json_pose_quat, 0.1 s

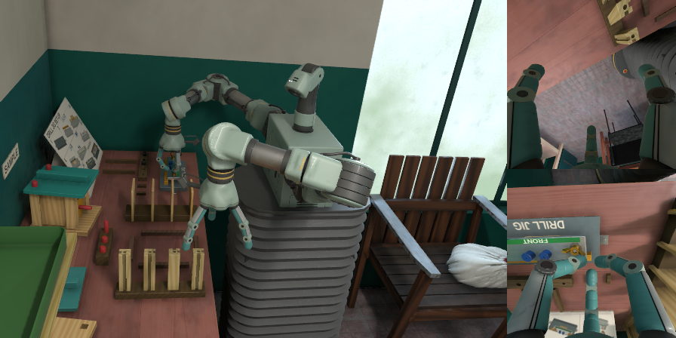R 411 -315 90, 1 0 -100, 55 84 0, 14, tips 0 -17 144, 12 7 144, -13 7 144. L 339 420 288, 0 0 -100, 0 -100 0, 142, tips 0 82 147, 71 -41 147, -71 -41 147. Base. Camera 493 1381 946, -21 -87 -44, -98 18 10
{"right": {"position": [0.411, -0.315, 0.090], "rotation": [0.004, 0.287, 0.958, 0.001], "gripper": 0.014, "thumb": [0.000, -0.017, 0.144], "index": [0.012, 0.007, 0.144], "middle": [-0.013, 0.007, 0.144]}, "left": {"position": [0.339, 0.420, 0.288], "rotation": [0.001, 1.000, 0.000, -0.001], "gripper": 0.142, "thumb": [0.000, 0.082, 0.147], "index": [0.071, -0.041, 0.147], "middle": [-0.071, -0.041, 0.147]}, "base": [0.000, 0.000, 0.000]}

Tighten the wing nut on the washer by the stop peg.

{"right": {"position": [0.411, -0.333, 0.089], "rotation": [0.003, 0.207, 0.978, 0.001], "gripper": 0.021, "thumb": [0.000, -0.021, 0.146], "index": [0.017, 0.010, 0.147], "middle": [-0.018, 0.010, 0.147]}}
